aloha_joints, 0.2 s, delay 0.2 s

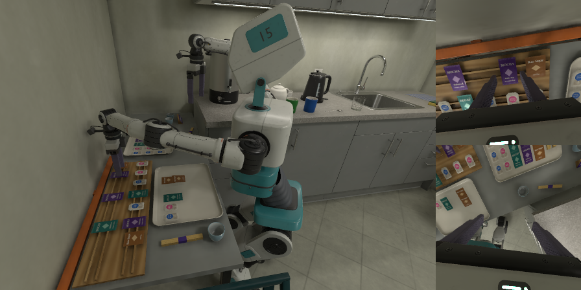R joints 152 29 -123 88 -39 97 -134, 404 -175 331, 0 0 -100, 0 -100 0, 128. L joints 96 9 -108 32 -72 87 -127, 641 173 50, -1 0 -100, 51 -86 0, 61. Torso joints 231. Base. Camera -18 832 650, 25 -84 -48, -95 -31 5
[1.679, 0.149, -1.884, 0.562, -1.258, 1.515, -2.224, 0.48, 2.656, 0.514, -2.153, 1.543, -0.688, 1.698, -2.338, 1.00, 0.231, 0.000, 0.000, 0.000]

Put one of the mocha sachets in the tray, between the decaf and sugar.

[1.669, 0.130, -1.887, 0.523, -1.265, 1.508, -2.242, 0.48, 2.655, 0.514, -2.153, 1.542, -0.687, 1.698, -2.338, 1.00, 0.231, 0.000, 0.000, 0.000]
